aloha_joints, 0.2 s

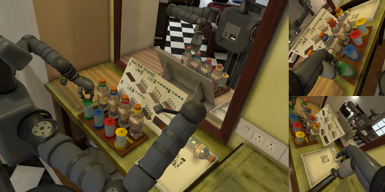R joints 97 86 -63 87 108 -92 -28, 442 -501 312, 0 0 -100, 82 57 0, 24, tips 15 20 124, 15 74 126, 6 44 74, -10 40 66, -22 39 60. L joints 91 44 -87 135 63 -71 58, 407 53 142, -1 0 -100, -79 62 1, 2, tips 15 -35 124, 16 -60 125, 7 -44 65, -10 -41 58, -21 -41 52. Torso joints 641. Base. Camera -126 -820 966, 59 53 -62, 71 -70 7
[1.587, 0.764, -1.521, 2.355, 1.093, -1.233, 1.009, 0.02, 0.015, -0.035, 0.124, 0.016, -0.060, 0.125, 0.007, -0.044, 0.065, -0.010, -0.041, 0.058, -0.021, -0.041, 0.052, 1.691, 1.507, -1.099, 1.515, 1.893, -1.609, -0.492, 0.25, 0.015, 0.020, 0.124, 0.015, 0.074, 0.126, 0.006, 0.044, 0.074, -0.010, 0.040, 0.066, -0.022, 0.039, 0.060, 0.641, 0.000, 0.000, 0.000]

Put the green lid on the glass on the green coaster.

[1.570, 0.768, -1.531, 2.355, 1.069, -1.224, 1.009, 0.00, 0.016, -0.041, 0.123, 0.016, -0.054, 0.124, 0.007, -0.044, 0.066, -0.010, -0.041, 0.058, -0.021, -0.041, 0.053, 1.691, 1.506, -1.098, 1.515, 1.893, -1.610, -0.491, 0.25, 0.015, 0.020, 0.124, 0.015, 0.073, 0.125, 0.006, 0.044, 0.074, -0.010, 0.040, 0.066, -0.021, 0.039, 0.060, 0.641, 0.000, 0.000, 0.000]
